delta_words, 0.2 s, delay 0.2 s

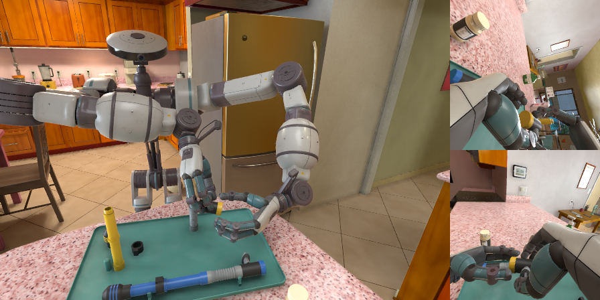R -39 394 584, 39 90 -20, -21 -13 -97, 46, tips 22 24 153, 30 86 155, 5 94 154. L 3 413 567, -99 -14 8, 13 -38 92, 64, tips 21 -16 153, 30 -100 155, 6 -101 154. Camera 585, 1 38 93, 100 -2 0

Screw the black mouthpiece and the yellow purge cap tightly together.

R near 1 tipaway 0 close 15t503536490i499477493m501486496 L left 4 near 1 tipaway 0 open 1t500499500i500500500m500500500
